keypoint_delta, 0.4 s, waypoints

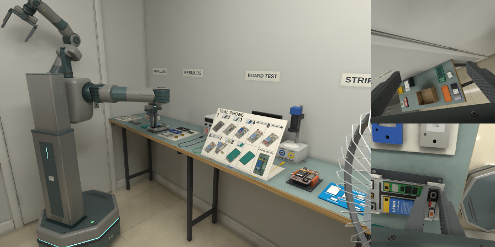R -250 468 1687, 0 100 0, -74 0 -67, 21. L -1136 -194 1589, -67 75 5, 69 59 42, 128. Base. Camera 1345, 0 26 97, 100 0 0

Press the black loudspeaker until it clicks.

R500499500484500486515500514 L500500500 B500500500
